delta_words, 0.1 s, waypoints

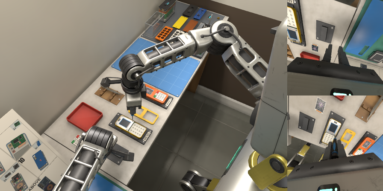R -21 646 439, 0 100 0, -14 0 99, 16. L -117 698 274, -10 98 18, -47 11 -87, 20. Base. Camera 759, 2 79 61, 100 -3 0

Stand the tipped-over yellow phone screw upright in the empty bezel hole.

R right 2 up 29 away 3 close 16 L right 7 up 6 away 53 tipaway 0 B500500500
